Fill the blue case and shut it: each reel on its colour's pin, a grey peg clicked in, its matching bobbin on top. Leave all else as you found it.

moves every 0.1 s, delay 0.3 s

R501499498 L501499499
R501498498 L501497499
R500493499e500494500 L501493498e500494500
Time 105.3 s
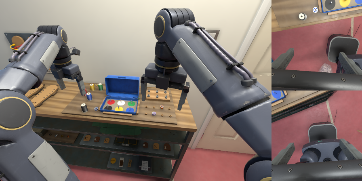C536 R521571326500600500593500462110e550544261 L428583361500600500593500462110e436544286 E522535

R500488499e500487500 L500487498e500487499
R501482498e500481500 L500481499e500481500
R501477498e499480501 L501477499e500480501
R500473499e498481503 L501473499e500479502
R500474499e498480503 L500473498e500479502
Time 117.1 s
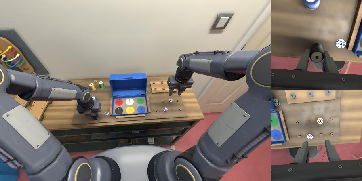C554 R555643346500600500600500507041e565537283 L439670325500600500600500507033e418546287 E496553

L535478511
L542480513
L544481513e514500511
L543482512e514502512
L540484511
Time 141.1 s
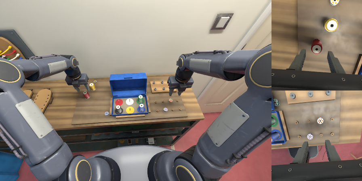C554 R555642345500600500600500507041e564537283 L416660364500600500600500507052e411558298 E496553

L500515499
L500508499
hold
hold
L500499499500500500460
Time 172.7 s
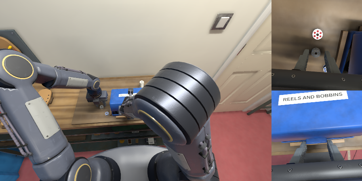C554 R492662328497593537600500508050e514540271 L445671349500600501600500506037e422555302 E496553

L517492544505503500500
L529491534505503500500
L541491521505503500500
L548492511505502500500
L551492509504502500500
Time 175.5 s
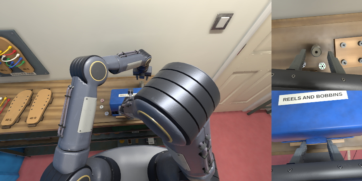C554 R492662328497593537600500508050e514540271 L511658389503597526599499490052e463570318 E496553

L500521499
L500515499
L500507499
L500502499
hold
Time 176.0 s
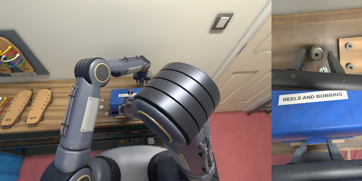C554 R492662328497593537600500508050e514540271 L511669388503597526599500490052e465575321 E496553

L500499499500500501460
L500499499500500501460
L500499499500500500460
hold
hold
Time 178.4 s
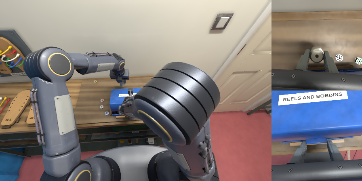C554 R492662328497593537600500508050e514540271 L470658381501597526600499497032e437558309 E496553

R499471514494500499500 L458493472500496500500
R499467519493500500500 L467493460500497500500
R499468523493500500500 L480493453500497500500
R499471527493500500500 L489494450499497500500
R499474530493500500500 L494495456499498501500
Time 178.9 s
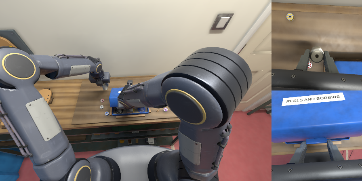C554 R492652332498596529600500507050e525537275 L447655370500597526600500503032e426552299 E496553

R498478533492500500500 L496496467500498501500
R498483535492500500500 L498498483
R498486538493501500500 L500499494
R498491538493501500500
R498496536493500499500 L501499499
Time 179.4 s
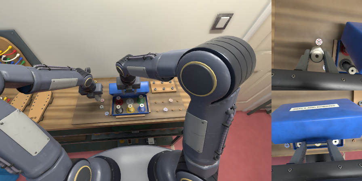C554 R491639349499599514600500507050e533538287 L442653349498596526600500507032e423542282 E496553

R498500531495500500500
R499502525497500500500
R500501514
hold
hold
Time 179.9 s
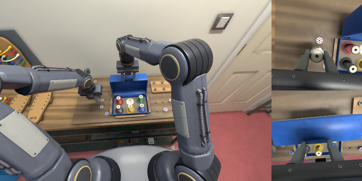C554 R490636369500600499600500507050e528551305 L442653348498597526600500507032e423542280 E496553

R501499499
hold
hold
hold
L502499499
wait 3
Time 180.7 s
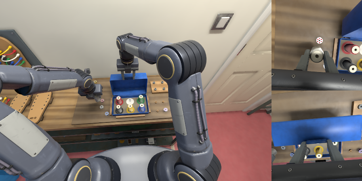C554 R489636370500600499600500507050e528552306 L442653348498597526600500507032e423542280 E496553

R501500499501500500517
hold
hold
hold
hold
hold
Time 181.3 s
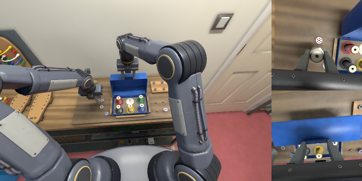C554 R489636370500600500600500507050e528551306 L442653348498597526600500507032e423542280 E496553

R500493499 L507499500
R500482499 L520498502
R502468500500500500460 L534498504e511503513
R504456500500500500460 L547498505
R514462501500500500460 L552497506
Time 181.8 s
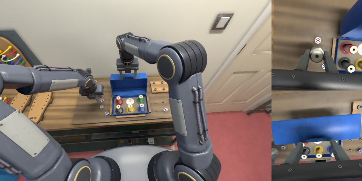C554 R489633370500600500600500507067e528551305 L446653349498597526600500507032e424542281 E496553

R531481503 L554497506
R544500505500500500463 L556498507
R547514505 L555498506
R547520505 L549499505
R546521505 L537502504
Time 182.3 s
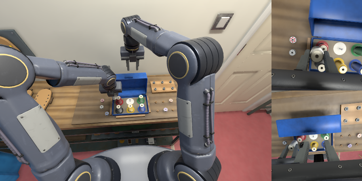C554 R501619372500600500600500507027e535546302 L473652353498597526600501507032e438544291 E496553

R545521506 L523503502
R545522506
R540527505 L501500499
R529535503
R517544501
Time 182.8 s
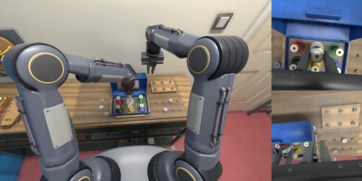C554 R526631375500600500600500507014e547546304 L490653355498597526600501507032e448546297 E496553

R507549500
R501544499
R499534499 L500499499
R499522498
R500509499
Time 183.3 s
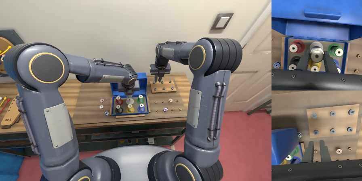C554 R535653376500600500600500507014e549551310 L490653355498597526600500507032e448546296 E496553

hold
hold
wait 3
L499499499
hold
hold
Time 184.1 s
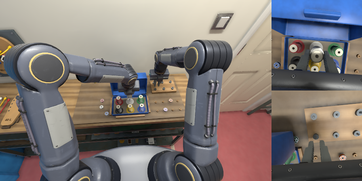C554 R535661377500600500600500507014e548555314 L490653355498597526600500507032e448546296 E496553

hold
L500512499
L500524500
L500526500
L500524499
L500523498
L500521498
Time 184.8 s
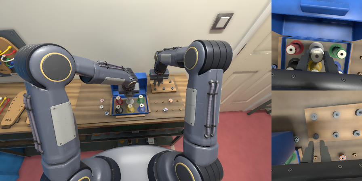C554 R535661377500600500600500507014e548555314 L490659355498597526600500507032e450548299 E496553

L500512499
hold
L499500499
hold
L499500499500500500515
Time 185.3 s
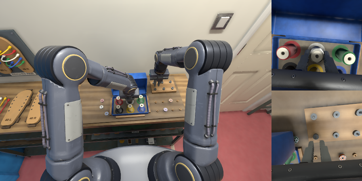C554 R535661377500600500600500507014e548555314 L490669355498597526600500507032e456552304 E496553

hold
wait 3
L500499499
R499500499 L500497499
R499506499 L500487499
R498512500 L499475499500500500493
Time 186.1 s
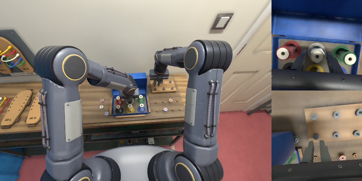C554 R535661376500600500600500507014e548555314 L490669355498597526600500507047e456553304 E496553

R498517500 L497462499
R498519500 L492456498499500500500
R499516500500501500500 L476466494497500499500e466489484
R500511499500501500486 L460481491495500499500
R500505499 L451492490494500500500
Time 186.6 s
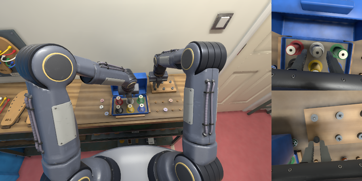C554 R534668377500600500600500507014e547559318 L489654355498597526600500507047e448546297 E496553

L448496489494500500500
R500500499 L449498489494500500500
L449498489493500500500
L449499489493500500500
L450498489494500500500
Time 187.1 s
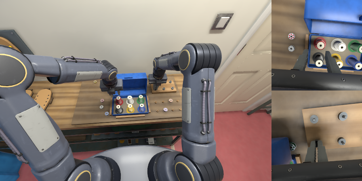C554 R534671377500600500600500506004e546560319 L463649350499599515600500507040e429544288 E496553

L449498489494500500500
L450498490494500500500
L459499491495500500500
L470499492496500500500
L484498496
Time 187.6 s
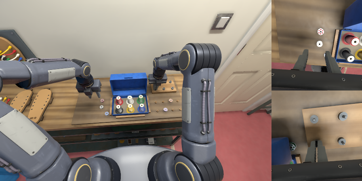C554 R534671377500600500600500506004e546560319 L438648345500600504600500507040e420543282 E496553

L495499498
hold
hold
hold
hold
hold
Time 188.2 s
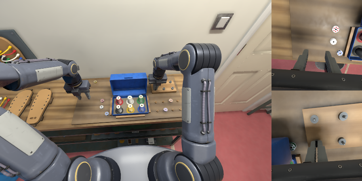C554 R534671377500600500600500506004e547560319 L427648342500600500600500507040e416544279 E496553

L502499499
hold
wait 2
R500489499
R500476497
R500464490 L500499499
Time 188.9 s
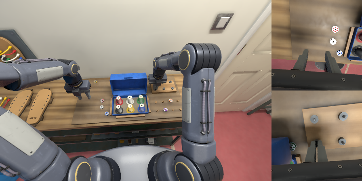C554 R534671377500600500600500506004e547560319 L428648342500600500600500507040e416544279 E496553

R499460480
R496467468
R490477461
R475486466
R461493477
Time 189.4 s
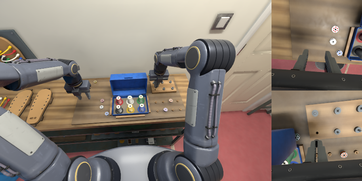C554 R534658373500600500600500506004e548552311 L428648342500600500600500507040e416544279 E496553

R453497486e474499496
R452499492
R450499494
R450499494
R451500494
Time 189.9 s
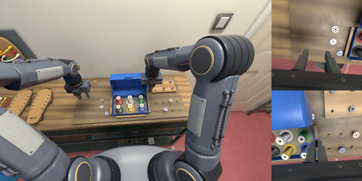C554 R519651358500600500600500506004e543544301 L428648343500600500600500507040e416544280 E496553

R450500494
R451500494
R452500494
R461502495
R473504496
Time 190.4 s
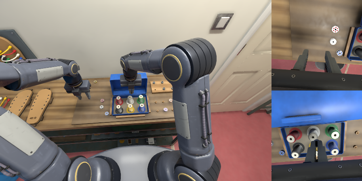C554 R488651355500600500600500506004e524549302 L428648343500600500600500507040e416544279 E496553

R487503498
hold
hold
hold
hold
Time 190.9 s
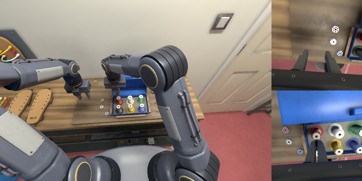C554 R472652353500600500600500506004e516553302 L428648343500600500600500507040e417544279 E496553

hold
R502499499
hold
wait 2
R501510500
R501520500
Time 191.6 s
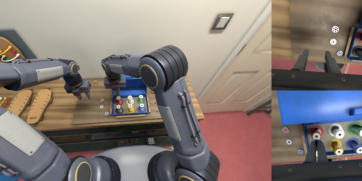C554 R473652353500600500600500506004e517553302 L428648343500600500600500507040e416544279 E496553

R500521500
R501518499
R501516499
R501517499
R501516499
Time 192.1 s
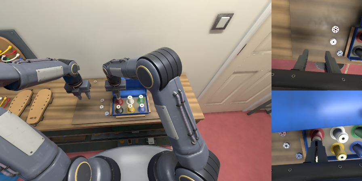C554 R473660354500600500600500506004e514556305 L428648343500600500600500507040e416544279 E496553

hold
hold
hold
R502506499
R502501499500500500510
R501500499
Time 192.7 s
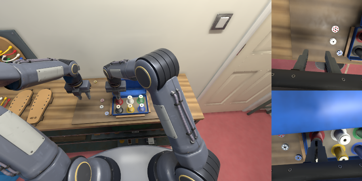C554 R472662354500600500600500506004e513557306 L428648343500600500600500507040e416544281 E496553

hold
R501500499
hold
hold
R502498499
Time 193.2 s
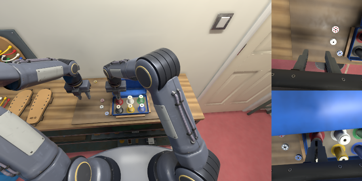C554 R473662354500600500600500506004e514557305 L428648343500600500600500507040e416544279 E496553

R504489499
R509481500
R525484502
R543492503
R552497504
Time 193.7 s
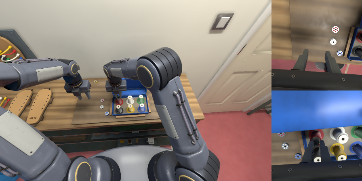C554 R474658354500600500600500506014e516555304 L428648342500600500600500507040e417544279 E496553

R552499504
R552500504
R553500504
R551499504
R551499505
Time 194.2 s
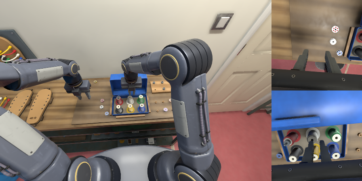C554 R500656356500600500600500506014e532548304 L428648343500600500600500507040e416544279 E496553

R551499505
R551500506
R547503514
R543506523
R539509531
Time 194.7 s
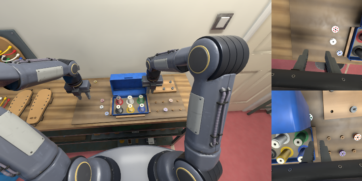C554 R528656360500600500600500506014e548546303 L428648343500600500600500507040e416544279 E496553

R533510533
R526508529
R520506522
R510503511
hold
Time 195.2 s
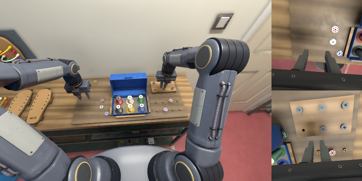C554 R548660375500600500600500506014e555554313 L428648342500600500600500507040e416544279 E496553

hold
hold
hold
hold
R500499499
R499499499
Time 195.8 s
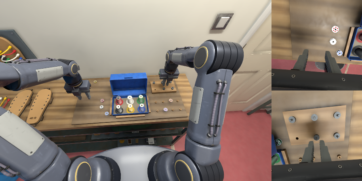C554 R550661378500600500600500506014e556556315 L428648342500600500600500507040e416544279 E496553

hold
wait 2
R500511499
R500523499
R501524499
R500518499
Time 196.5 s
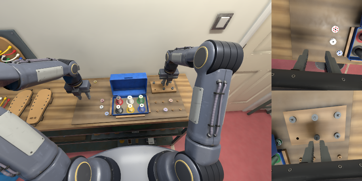C554 R550663378500600500600500506014e556557316 L428648342500600500600500507040e416544279 E496553

R500510499
hold
hold
R501500499500499500486
hold
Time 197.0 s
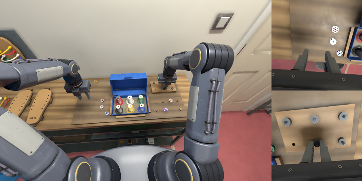C554 R550671378500600500600500506014e555561319 L428648342500600500600500507040e416544279 E496553

R501500499500500500500
hold
hold
hold
hold
hold
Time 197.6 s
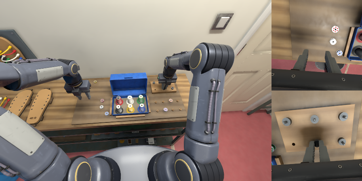C554 R550671378500600500600500507005e555561319 L428648342500600500600500507040e416544279 E496553

R500487499
R497474498
R486465492
R473466484
R462476478e481482482
R455489475
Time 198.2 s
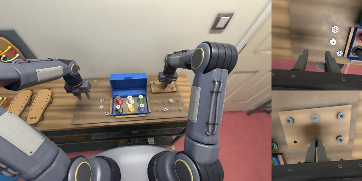C554 R549664378500600500600500507004e555555314 L428648342500600500600500507040e416544279 E496553

R451494474
R452496474
R453496474
R453496473
R452495473
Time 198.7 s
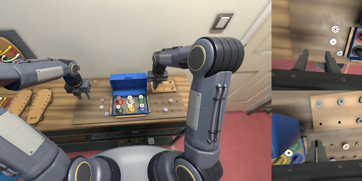C554 R529655367500600500600500507004e546549307 L428648342500600500600500507040e416544279 E496553

R452495473
R453496474
R454496474
R453496474
R454496475
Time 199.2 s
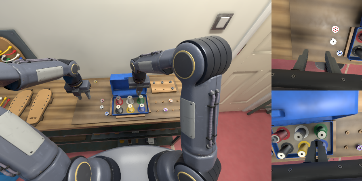C554 R502653353500600500600500507004e534545300 L428648343500600500600500507040e416544279 E496553

R463499479
R473502484
R486502492
hold
hold
